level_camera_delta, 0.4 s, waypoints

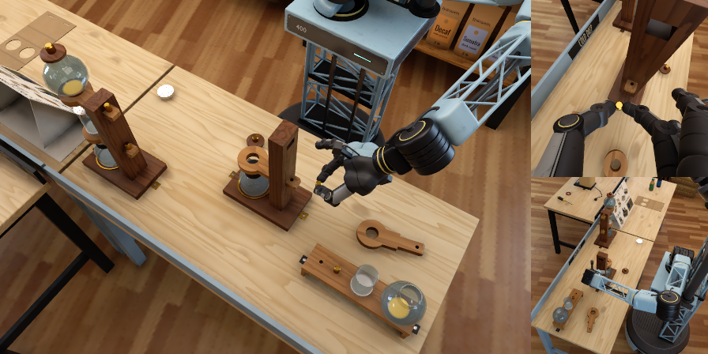R 121 873 511, -59 78 18, 25 -4 97, 9, tips 0 -18 176, 30 95 176, 0 14 178, -30 101 174. Camera 1116, -2 86 52, 100 2 0

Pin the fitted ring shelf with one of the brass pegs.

R464512535500532500491t500508497i500501500m500489496r500500500
